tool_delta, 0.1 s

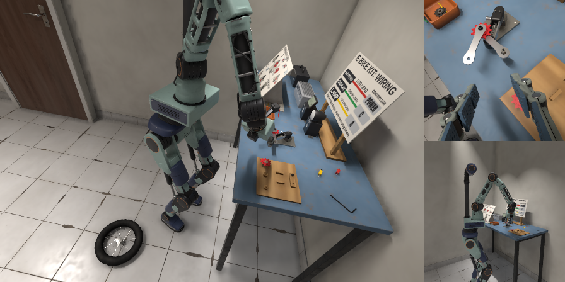R 268 542 647, 40 79 47, 79 -4 -61, 54. Base. Camera 662, 7 66 75, 99 -11 0

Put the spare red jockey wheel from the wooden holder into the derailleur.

R460523500496506512500 B500500500
